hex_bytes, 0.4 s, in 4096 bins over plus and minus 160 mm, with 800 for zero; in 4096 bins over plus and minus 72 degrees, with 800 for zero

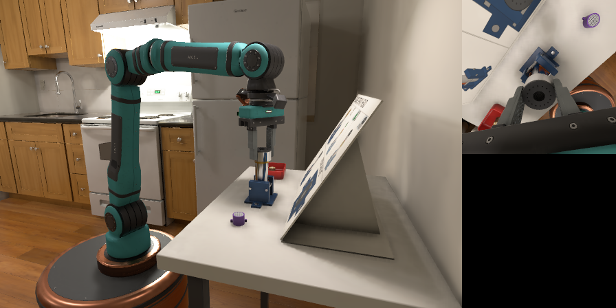R 76 160 709, 0 100 0, -82 0 -57, 45. Camera 285, 0 22 98, 100 2 0

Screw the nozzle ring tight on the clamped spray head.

8007FF8007FC802D15AE7
